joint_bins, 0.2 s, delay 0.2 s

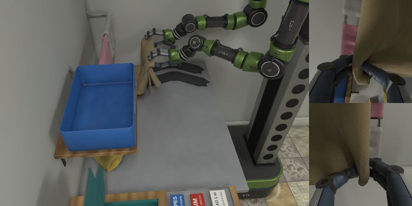R joints -3 -13 106 -6 -45 3, 597 -210 283, 100 0 -5, 4 7 100, 3, tips 0 -8 141, 12 12 146, -12 13 145. L joints -38 -3 97 -31 -56 49, 584 -7 285, 100 0 -5, -4 -7 -100, 2, tips 0 8 141, 12 -11 145, -12 -12 146. Torso joints 758. Base. Camera 591 1063 1001, -1 -73 -68, -100 4 -3

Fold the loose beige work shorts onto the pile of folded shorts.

140 136 118 142 135 109 0 128 128 128 128 128 128 128 128 128 125 142 109 119 132 138 0 128 128 128 128 128 128 128 128 128 128 128 128 128
